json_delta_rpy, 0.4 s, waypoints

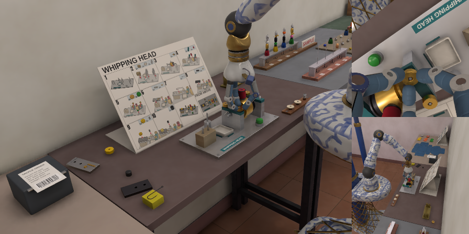R 362 231 91, 0 0 -100, 90 44 0, 17, tips 0 -17 145, 13 10 145, -14 6 144. Base. Camera -261 1056 581, 67 -60 -45, -70 -71 -9

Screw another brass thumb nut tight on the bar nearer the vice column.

{"arm": {"position": {"x": 0.0, "y": 0.0, "z": -4.0}, "rotation": {"roll": 0.0, "pitch": 0.0, "yaw": 13.6}, "grip": 0.15, "thumb": {"thumb_x": 0.0, "thumb_y": -3.0, "thumb_z": 0.0}, "index": {"index_x": 2.3, "index_y": 1.2, "index_z": 0.1}, "middle": {"middle_x": -2.0, "middle_y": 1.0, "middle_z": 0.0}}, "base": {"forward": 0.1, "left": 0.1, "turn_left": 0.0}}
